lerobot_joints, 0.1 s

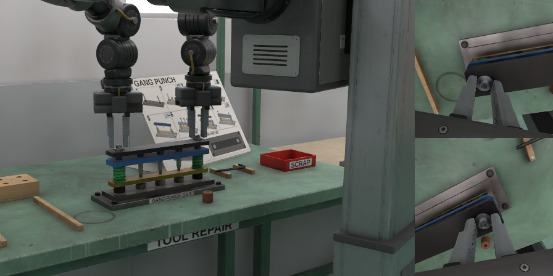R joints 105 11 -127 118 -53 -2 -137, 424 -122 1007, 0 0 -100, -52 -85 0, 21. L joints 95 12 -112 99 -69 1 135, 496 98 1009, 1 0 -100, -66 -75 0, 21. Torso joints 869. Base. Camera -500 1135 1293, 57 -80 -19, -81 -58 1
{"right_j1.pos": 104.9, "right_j2.pos": 11.0, "right_j3.pos": -127.1, "right_j4.pos": 118.4, "right_j5.pos": -53.3, "right_j6.pos": -2.2, "right_j7.pos": -136.6, "right_grip.pos": 19, "left_j1.pos": 95.2, "left_j2.pos": 12.2, "left_j3.pos": -111.7, "left_j4.pos": 99.3, "left_j5.pos": -68.8, "left_j6.pos": 1.4, "left_j7.pos": 135.1, "left_grip.pos": 19, "t1.pos": 869.3, "forward.pos": 0.0, "left.pos": 0.0, "turn_left.pos": 0.0}

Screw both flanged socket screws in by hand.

{"right_j1.pos": 105.8, "right_j2.pos": 10.8, "right_j3.pos": -127.4, "right_j4.pos": 118.8, "right_j5.pos": -52.8, "right_j6.pos": -1.9, "right_j7.pos": -150.4, "right_grip.pos": 0, "left_j1.pos": 94.6, "left_j2.pos": 12.8, "left_j3.pos": -109.8, "left_j4.pos": 99.2, "left_j5.pos": -70.4, "left_j6.pos": 1.4, "left_j7.pos": 148.7, "left_grip.pos": 3, "t1.pos": 866.9, "forward.pos": 0.0, "left.pos": 0.0, "turn_left.pos": 0.0}
